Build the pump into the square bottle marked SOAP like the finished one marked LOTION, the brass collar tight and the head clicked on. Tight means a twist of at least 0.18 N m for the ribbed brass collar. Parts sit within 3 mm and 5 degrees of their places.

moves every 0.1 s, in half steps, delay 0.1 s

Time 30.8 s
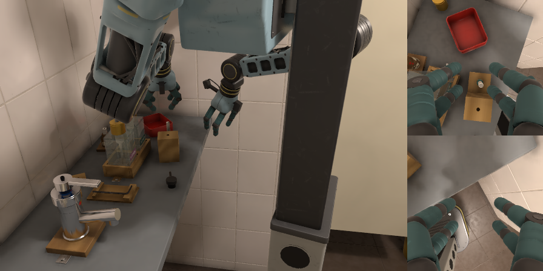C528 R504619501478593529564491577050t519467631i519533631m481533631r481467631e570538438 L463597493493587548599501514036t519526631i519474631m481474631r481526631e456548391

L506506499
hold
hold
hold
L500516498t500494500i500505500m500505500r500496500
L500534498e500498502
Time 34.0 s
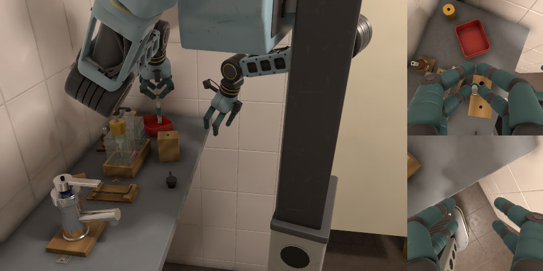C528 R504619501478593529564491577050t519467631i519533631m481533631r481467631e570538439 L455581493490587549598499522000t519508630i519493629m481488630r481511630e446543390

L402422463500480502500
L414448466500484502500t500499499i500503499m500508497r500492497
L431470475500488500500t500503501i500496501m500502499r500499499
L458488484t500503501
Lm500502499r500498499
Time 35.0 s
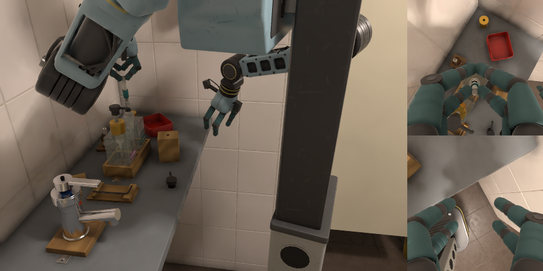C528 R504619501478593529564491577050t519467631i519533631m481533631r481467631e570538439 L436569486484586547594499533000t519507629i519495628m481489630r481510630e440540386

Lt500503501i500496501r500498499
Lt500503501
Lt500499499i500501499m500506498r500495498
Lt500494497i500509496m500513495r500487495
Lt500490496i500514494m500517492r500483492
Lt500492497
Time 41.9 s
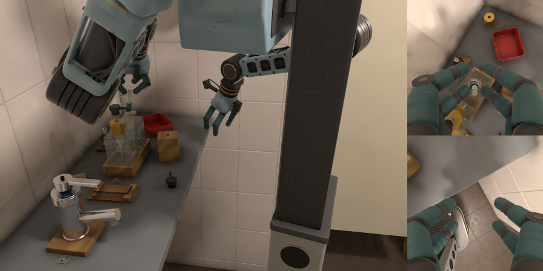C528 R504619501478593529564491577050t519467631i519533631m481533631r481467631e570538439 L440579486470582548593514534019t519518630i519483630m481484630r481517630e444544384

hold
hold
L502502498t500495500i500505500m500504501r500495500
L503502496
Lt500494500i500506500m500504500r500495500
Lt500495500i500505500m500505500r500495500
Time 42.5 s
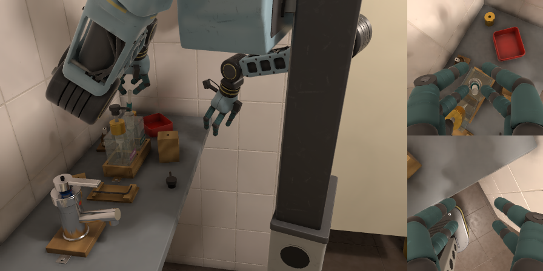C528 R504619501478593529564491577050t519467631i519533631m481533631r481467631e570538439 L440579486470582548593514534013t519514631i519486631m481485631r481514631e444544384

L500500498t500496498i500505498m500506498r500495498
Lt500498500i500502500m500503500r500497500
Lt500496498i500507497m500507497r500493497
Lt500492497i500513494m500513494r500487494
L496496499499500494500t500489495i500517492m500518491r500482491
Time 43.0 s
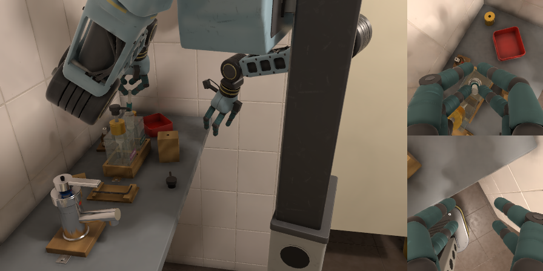C528 R504619501478593529564491577050t519467631i519533631m481533631r481467631e570538439 L440579485470582548593514534000t519508630i519493630m481489631r481511631e444544384

L492492499500500488500t500492496i500513493
L486490502498500482500t500498500i500504499m500508497r500492497
L482490502497500477500t500502501i500498501m500503499r500497499e485488506
L484490502497500479500i500498501
L488490502496500481500t500503501i500495502m500501501r500499501
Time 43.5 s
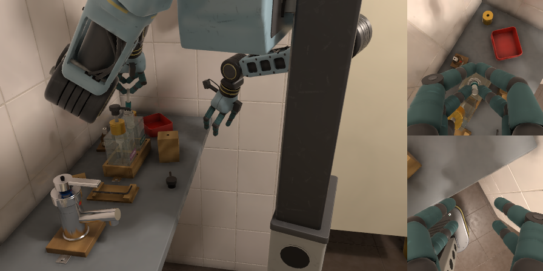C528 R504619501478593529564491577050t519467631i519533631m481533631r481467631e570538439 L438578486478585547594505534000t519508630i519494630m481489631r481511631e442543385

L492492501
Lm500502500
Lr500497499
Lm500503499r500496499
hold
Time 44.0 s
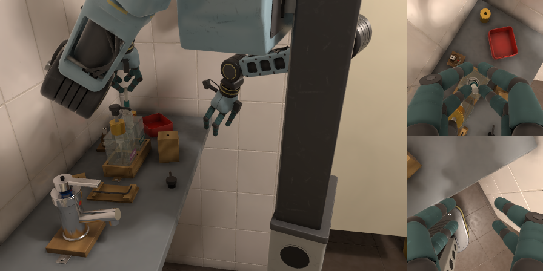C528 R504619501478593529564491577050t519467631i519533631m481533631r481467631e570538439 L437577486484587546594500534005t519510631i519490631m481488632r481512632e442542386

Lm500504499r500496498
Lr500496498
L500500498r500495498
L498504498r500495498
L498506498m500504498
L497508496
L497510496m500504498r500494497
L496510497m500505498
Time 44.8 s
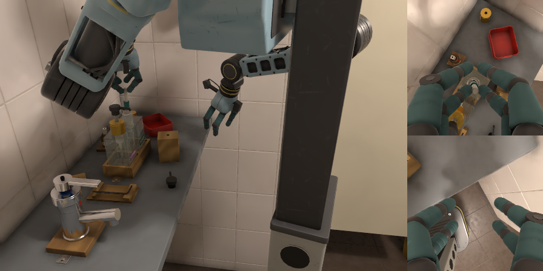C528 R504619501478593529564491577050t519467631i519533631m481533631r481467631e570538439 L436578486484587546594500534005t519510631i519490631m481489631r481511632e442542386

L498508498
L500508498r500494498
L500508498r500493498
L500508498m500505499
L500508498
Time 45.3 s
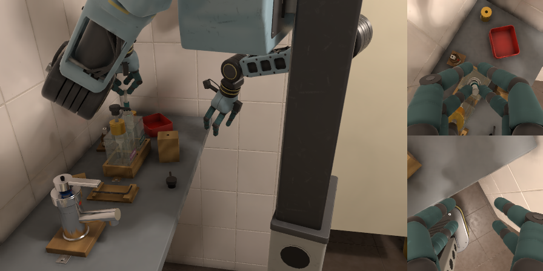C528 R504619501478593529564491577050t519467631i519533631m481533631r481467631e570538439 L436579486484587546594500534005t519510631i519490631m481489631r481511631e442542385

hold
L500506498r500492498
hold
hold
Lr500492497
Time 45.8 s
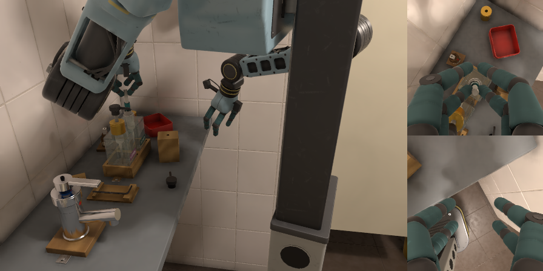C528 R504619501478593529564491577050t519467631i519533631m481533631r481467631e570538439 L436580486484587546594500534005t519510631i519490631m481489632r481511632e442543385

Lm500506498r500492497
hold
Lr500492497
L500500498
hold
Lm500507497r500491496
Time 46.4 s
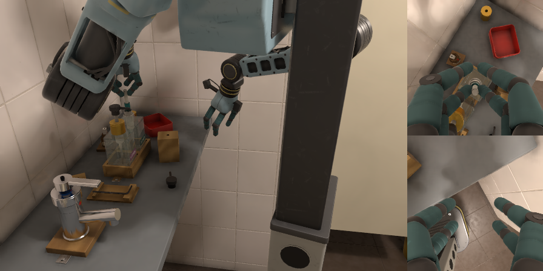C528 R504619501478593529564491577050t519467631i519533631m481533631r481467631e570538439 L436580486484587546594500534005t519510631i519490631m481489632r481511631e442543385

hold
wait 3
Lm500508497
Lt500504500i500496500m500504497r500495497
Lt500516500i500484500m500491498r500509498
Lm500488498r500512498
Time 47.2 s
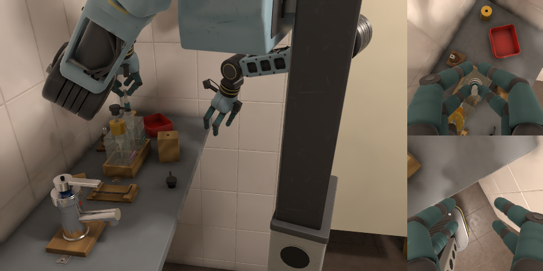C528 R504619501478593529564491577050t519467631i519533631m481533631r481467631e570538439 L436580486484587546594500534009t519513631i519488631m481488631r481511631e442543385

L506488501t500510500m500486499r500514499
L514474504m500491501r500510501
L519462507
L519458507
L516468504r500501501
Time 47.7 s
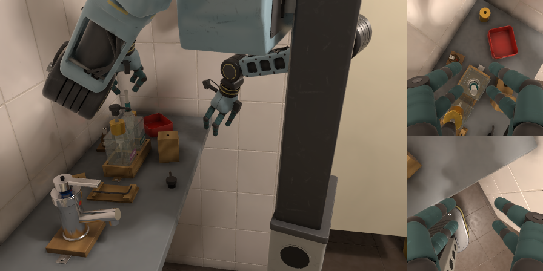C528 R504619501478593529564491577050t519467631i519533631m481533631r481467631e570538439 L438577487484587546594500534036t519526631i519474631m481474631r481525630e442542387

hold
hold
hold
hold
L516498500
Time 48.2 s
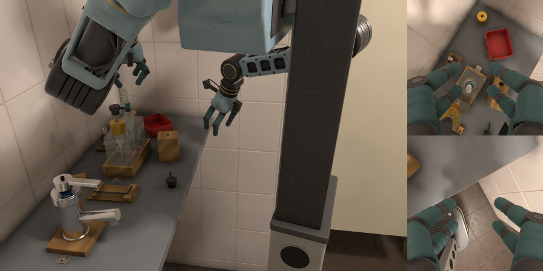C528 R504619501478593529564491577050t519467631i519533631m481533631r481467631e570538439 L439574488484587546594500534036t519526631i519474631m481474631r481526631e442542388

L528502504500498502500
L532508504
L524518503
L512524500
L504530499
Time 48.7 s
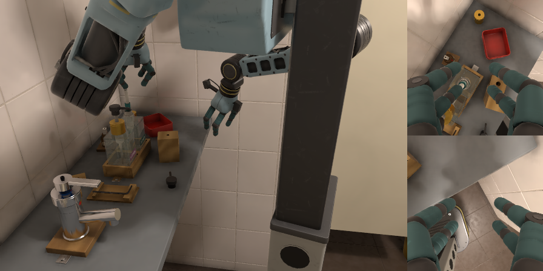C528 R504619501478593529564491577050t519467631i519533631m481533631r481467631e570538439 L443575489482587546594501535036t519526631i519474631m481474630r481526631e445542389

L500540498
L496544497
L496552499m500497503
L496544501
L498534500
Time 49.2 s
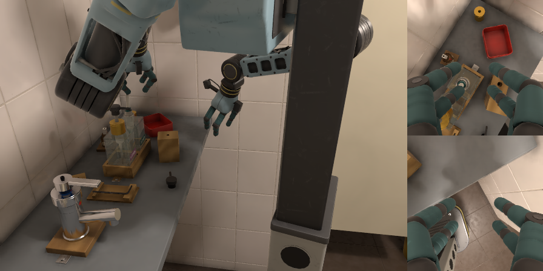C528 R504619501478593529564491577050t519467631i519533631m481533631r481467631e570538439 L443581489481587545594502535036t519526631i519474631m481477629r481526631e446544389

L498522498m500495503
L500504498e494498497
L496492499m500494504
L484484496
L473482490
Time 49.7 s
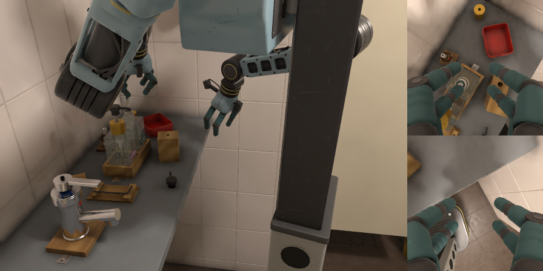C528 R504619501478593529564491577050t519467631i519533631m481533631r481467631e570538439 L443581489482587545594501535036t519526631i519474631m481473633r481526631e445543388

L473484488m500499500
Lm500502498
Lm500503498
hold
Lm500501499
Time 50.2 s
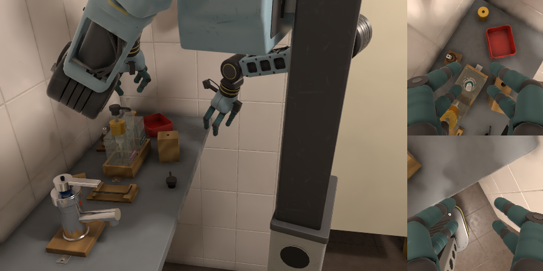C528 R504619501478593529564491577050t519467631i519533631m481533631r481467631e570538439 L440579487483587546594500535036t519526631i519474631m481474632r481526631e444543387

hold
R494498501 L499488492t500502500i500498500m500498500r500502500
R483498508 L494470481498500500500m500498500
R461498519498502500500 L484458457494500501500
R437496534498504502500 L468458425490498501500
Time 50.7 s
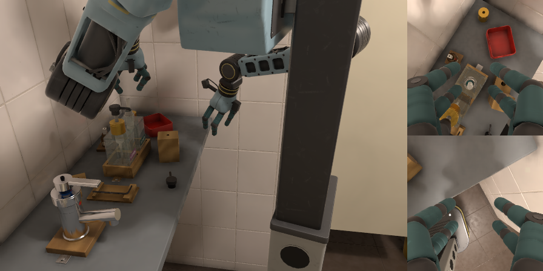C528 R502619502478593529564492577050t519467631i519533631m481533631r481467631e568540439 L439576485482588545594501535039t519528631i519472631m481472631r481527631e442542386

R415492547496506501500 L453468397486496500500e461498432
R397488557496508501500 L444480379484496500500e461498414
R387486563496508501500 L441492371484496502500e464496404
R382484565496508501500 L441504367484496502500e471496399
R382484567496508501500 L443514369484496502500
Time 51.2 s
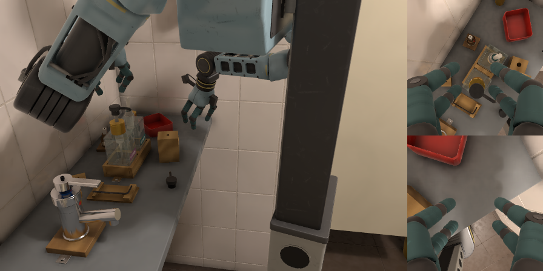C528 R482617513479594527567494574050t519467631i519533631m481533631r481467631e552553449 L429572463481591536593505537040t519528631i519472631m481472631r481528631e436542370

R384484565496508501500 L446522374484496502500
R382484567496508501500e389532578 L454526391486498500500
R382486567496508501500 L465528417488498500500
R382488567496508501500 L477524444
R382492567496508503500 L488516470494498501500
